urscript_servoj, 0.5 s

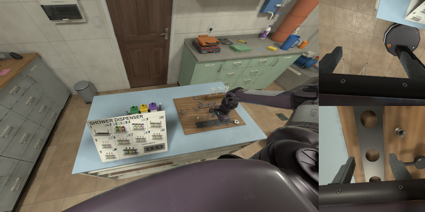R joints 81 74 -124 74 -47 8 13, 387 -549 52, 0 0 -100, 99 -14 0, 64. L joints 16 137 -17 111 -75 43 103, 325 483 457, 0 0 -100, 0 -100 0, 110. Torso joints 909. Base. Head -17 52. Camera 126 -23 753, 59 -18 -79, -30 -95 0
servoj([1.4167, 1.2830, -2.1699, 1.2948, -0.8280, 0.1438, 0.2196]) # right
rq_move(107) # right
servoj([0.2869, 2.3903, -0.3007, 1.9457, -1.3138, 0.7488, 1.7967]) # left
rq_move(0) # left
set_torso([0.909])
set_base([0.000, 0.000, 0.0000])
set_head([-0.3040, 0.9060])

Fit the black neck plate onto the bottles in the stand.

servoj([1.3453, 1.2254, -2.1710, 1.2271, -0.7650, 0.1747, 0.2310]) # right
set_base([0.000, 0.000, -0.0002])
set_head([-0.3013, 0.9058])
